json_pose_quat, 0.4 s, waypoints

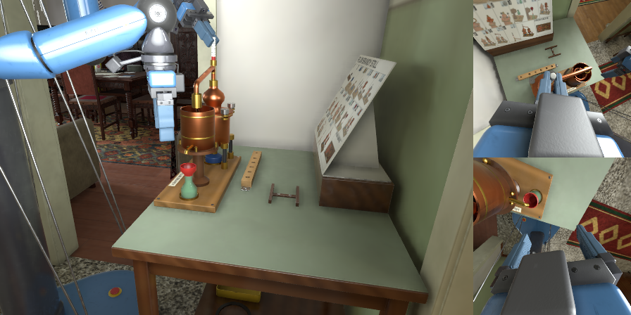R 357 -145 995, 0 0 -100, 26 -96 0, 94. L 455 164 1173, 51 -50 -70, -70 -72 1, 11. Base. Camera 473 -802 1176, 6 93 -35, 100 -6 2
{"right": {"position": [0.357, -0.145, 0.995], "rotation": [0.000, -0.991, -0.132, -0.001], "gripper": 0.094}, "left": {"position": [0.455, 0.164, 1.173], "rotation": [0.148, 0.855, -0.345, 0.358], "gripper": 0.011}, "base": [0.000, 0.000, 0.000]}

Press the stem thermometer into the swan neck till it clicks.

{"right": {"position": [0.357, -0.144, 0.996]}, "left": {"position": [0.454, 0.164, 1.176], "rotation": [0.147, 0.853, -0.346, 0.361], "gripper": 0.000}}
